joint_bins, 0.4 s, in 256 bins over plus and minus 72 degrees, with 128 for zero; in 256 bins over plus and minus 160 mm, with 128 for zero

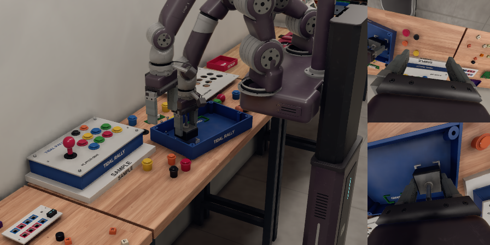R joints -51 53 16 85 0 26 64, 337 155 62, 0 0 -100, 23 97 0, 60. L joints 50 12 11 124 0 34 -50, 257 422 252, 0 0 -100, 0 100 0, 94. Torso joints 831. Base. Camera -485 1558 893, 46 -77 -44, -86 -51 -1

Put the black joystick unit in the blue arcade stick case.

128 131 128 125 127 129 129 134 128 128 128 128 128 128 128 255 128 128 128 128
